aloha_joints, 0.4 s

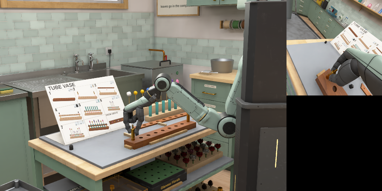R joints -84 11 119 -8 -90 13, 140 536 93, -2 7 -100, 35 94 6, 3, tips 18 40 149, 23 70 150, 8 54 84, -14 51 75. Torso joints 652. Base. Camera -1382 484 592, 98 0 -22, 0 -100 -1
[-1.473, 0.190, 2.078, -0.134, -1.575, 0.221, 0.02, 0.018, 0.040, 0.149, 0.023, 0.070, 0.150, 0.008, 0.054, 0.084, -0.014, 0.051, 0.075, 0.652, 0.000, 0.000, 0.000]

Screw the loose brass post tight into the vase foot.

[-1.474, 0.190, 2.079, -0.134, -1.576, 0.222, 0.08, 0.020, 0.035, 0.149, 0.022, 0.075, 0.150, 0.008, 0.054, 0.083, -0.014, 0.051, 0.075, 0.652, 0.000, 0.000, 0.000]
